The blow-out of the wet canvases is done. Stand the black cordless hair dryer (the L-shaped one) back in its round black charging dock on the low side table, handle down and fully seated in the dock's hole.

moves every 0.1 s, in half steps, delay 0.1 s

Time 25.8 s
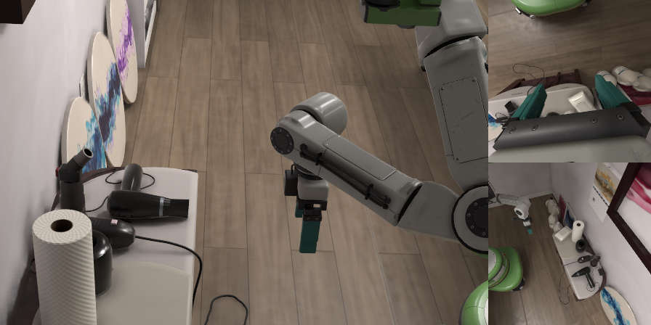C533 R535727541500600500502500400094e591672480

hold
R500500502
R498502508504500501500
R495504519508500500500
R492504533514498501500e494510507
R487506548518496502500e491514510
R484506562524496503500e492518517
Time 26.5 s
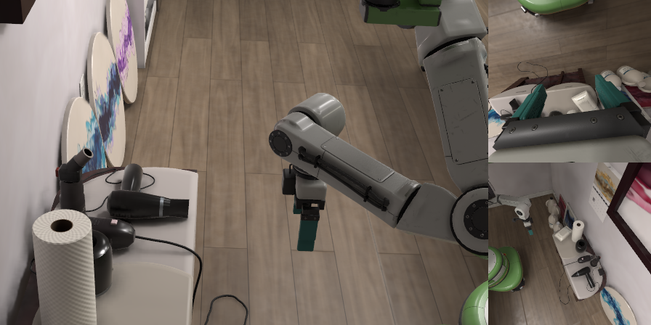C533 R534728546499600507503507400094e590675482

R480504576530496503500e493524521
R476500587536494502500e493528523
R471494598540490503500e490530526
R467488607545488502500e488532532
R463480617551486504500e487534536
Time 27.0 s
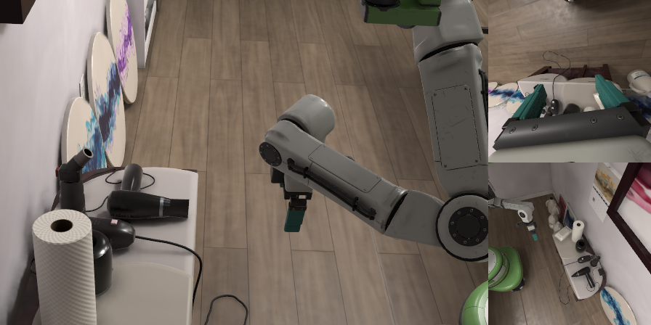C533 R528728566496594533508534406094e588681487

R455468621555482503500e487536540
R451458622557480501500e486538544
R443446622560476500500e482538549
R435436618563472496500e481538553
R427428610565468495500e480538559
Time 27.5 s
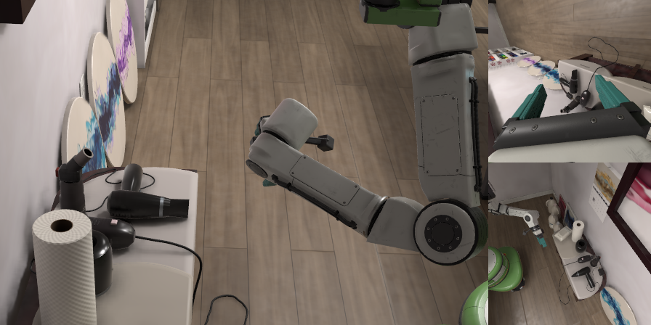C533 R516720597487568572521573435094e584691499

R422424599566466491500e481536563
R412422586564462488500e478534567
R405424572563458484500e478532569
R400432559562456480500e477530573
R397442546561454475500e476526575
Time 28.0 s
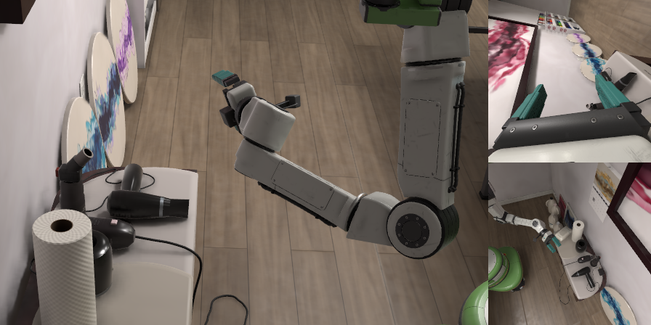C533 R492698624461517590543590502094e576702520

R395456535558452470500e476522577
R396474523553452467500e476518579
R399494518547452464500e475516580
R408512516544452459500
R419528514541454456500
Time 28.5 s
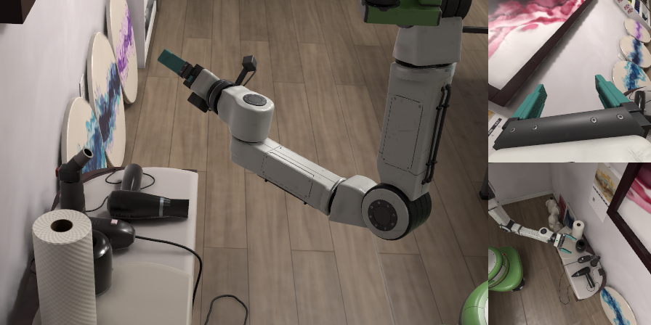C533 R467691631430495572552564556094e571706537

R431548515536456453500
R446562518530458451500
R460570522523458452500
R475576527520462451500
R489578530516466450500
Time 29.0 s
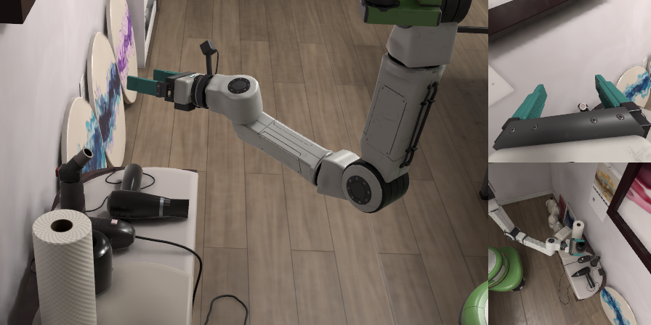C533 R450703636409511539541521589094e565706558

R505576532511468451500
R517572535507472452500
R526566537504476456500e482482559
R533558534501478459500
R536550531499480461500
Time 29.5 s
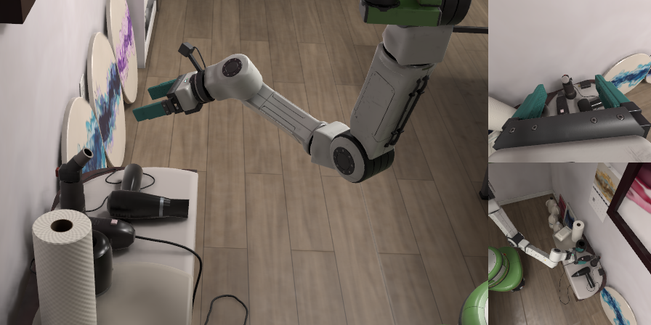C533 R452723645413547518519499598094e561702576

R540542532498484465500
R541534528497486469500e489482540
R538528523496488472500e488484534
R534522520496492474500e491484531
R533516518497494479500e494486527
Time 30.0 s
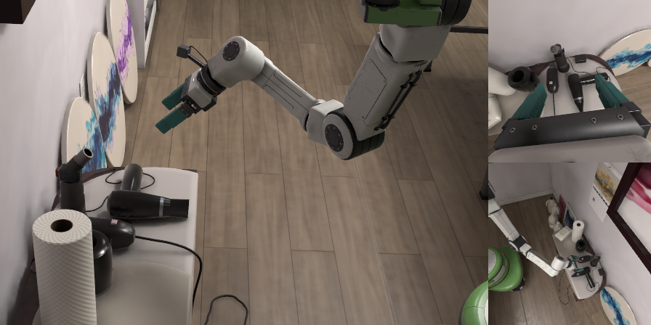C533 R462734652430571504503497600094e558698587

R525510514495494485500e495490521
R521508509496496489500e496492516
R513504505498498491500
R507502504
hold
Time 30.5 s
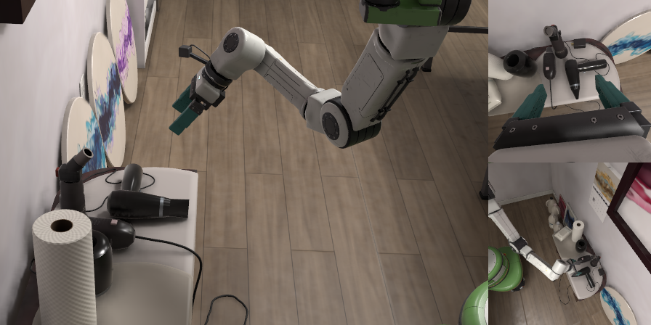C533 R468737656440580499499500600094e557695593

hold
hold
R500500500
R500508500e500512500
R500522500e500524500
R500534498e500536500
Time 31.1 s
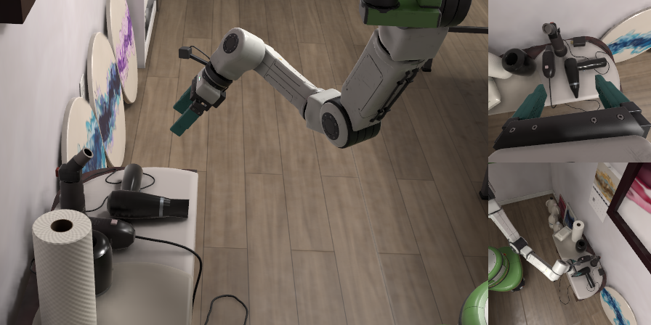C533 R468739656440580499499500600094e557697593

R500542500e500540500
R500552500e498544500
R500552500e498544500
R500546498e500544500
R500540500e500542500
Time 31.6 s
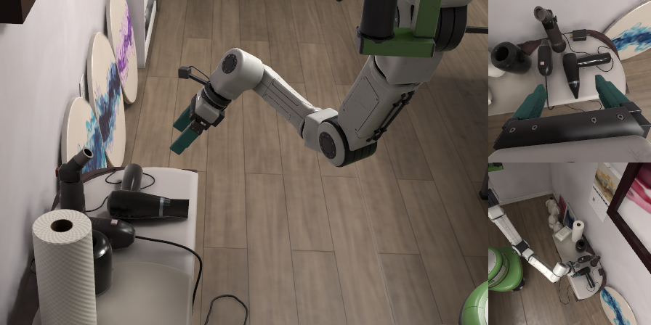C533 R468751656440580499499500600094e557706592

R500540500e500542500
R500542500e500542500
R500540500e500542500
R500540500e500542500
R500540500e500542500
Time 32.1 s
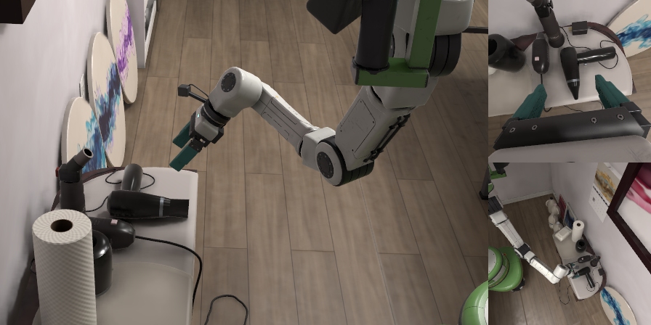C533 R468762656440580499499500600094e557717592

R500540500e500542500
R500540500e500542500
R500540500e500542500
R500542500e500542500
R502542500e500542500
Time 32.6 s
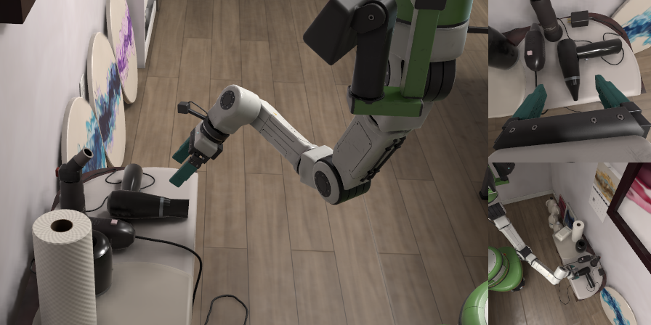C533 R468773656440580499499500600094e557729592

R500538500e500542500
R500526500e500540502
R500514500e500526502
hold
hold
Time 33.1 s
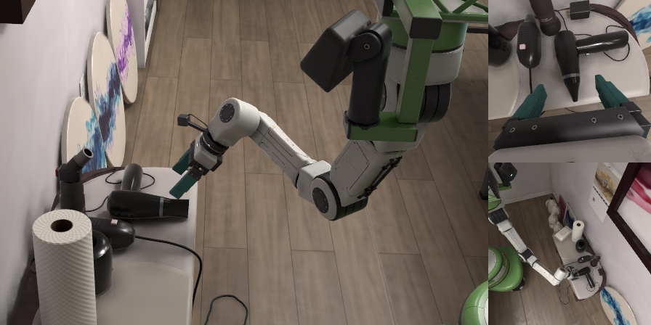C533 R468780656440580499499500600094e557739593

hold
hold
R484516498500498500494
R466532498
R451548499
R449556500
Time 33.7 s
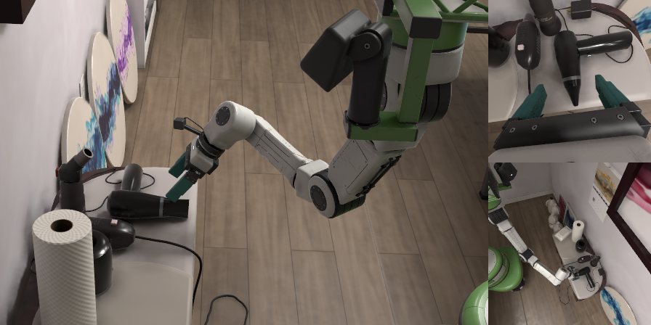C533 R465784656440580499498500600094e555737594

R449562498
R453560499
R463550500
R471536499
R482524500
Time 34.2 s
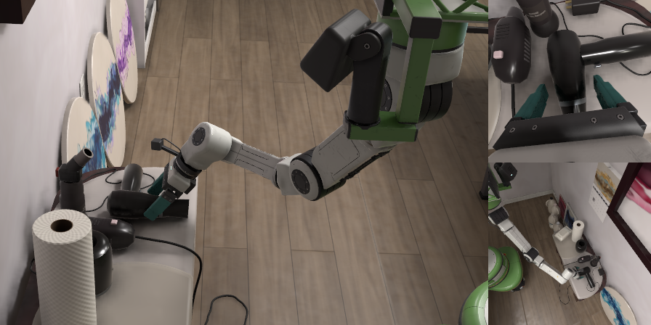C533 R452799656441580498498501600088e545731600

R488516499
R494508501
R498504500
hold
R500500500500500500460
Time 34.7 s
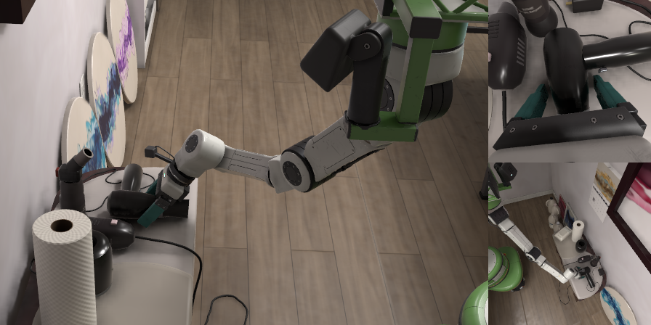C533 R449803655440580499498500600088e541728602

R500498500500500500460
R500498500500500500460
hold
R500500500500500500460
R500500500500500500460
R500500500500500500460
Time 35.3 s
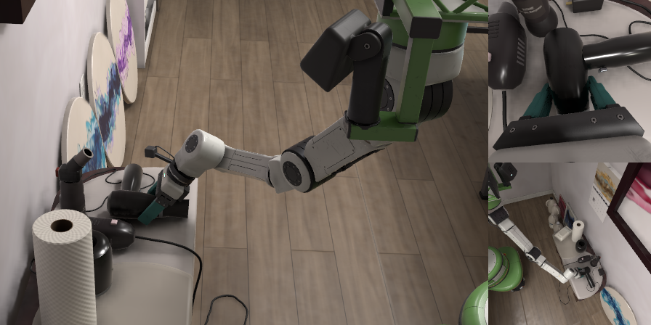C533 R449803656440580499498500600063e541728602

R500500500500500500490
R500498500500500500490
R502488500500500500490
R504474501
R508448502
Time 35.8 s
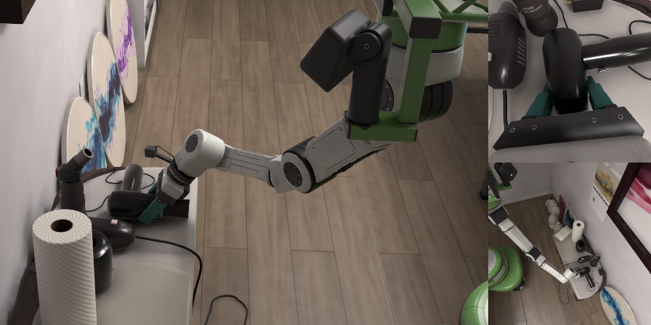C533 R450802655441581498498501600062e541728602

R510432502
R512424501
R510428502
R506454501
hold
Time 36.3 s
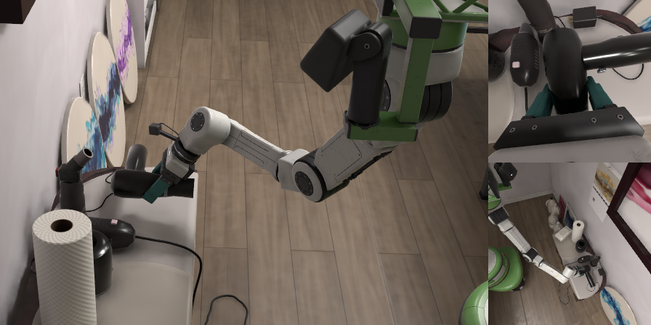C533 R452786656441581499498501600062e547732599

R500494500
hold
R500490500
R505470497495502503500
R510444492489504504500
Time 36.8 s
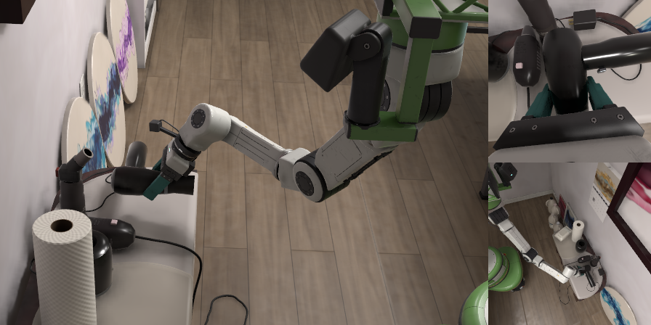C533 R453785655441581498498501600062e548732599

R510424482478504505500
R505418468470506505500
R501416459466506504500
R497418450464506504500
R494422439464508506500
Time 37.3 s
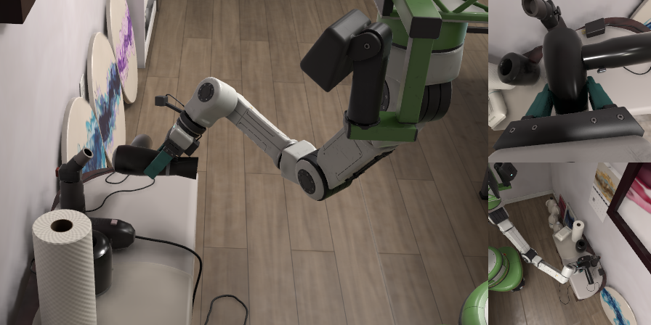C533 R454766648439577482504526597062e549732600

R487426431466508506500e488508483
R483432424466506504500
R477436421464506504500
R474440418464506506500
R469444413464506506500
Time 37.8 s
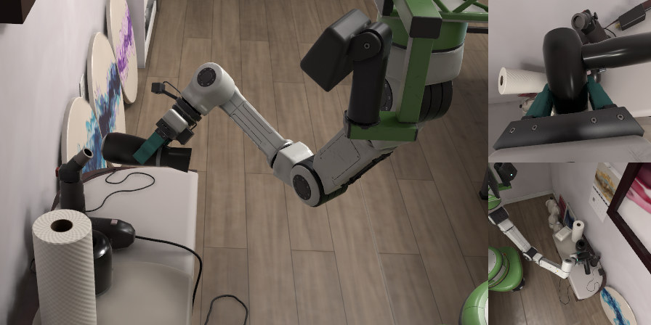C533 R449747627434564461509559580062e546734596

R465450412466508504500
R461454411466508504500
R455460411466506506500
R451466413466506506500
R447470418466508504500
